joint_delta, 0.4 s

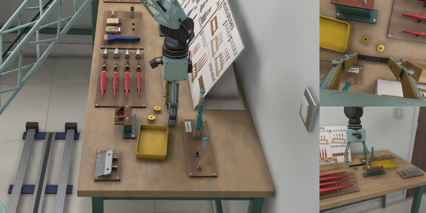R joints 44 51 89 0 40 47, 654 -605 20, 0 0 -100, 100 -1 0, 120. Torso joints 109. Base. Camera -917 -413 1136, 82 -8 -57, -6 -100 5

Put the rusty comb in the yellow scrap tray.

R500498500500502500509
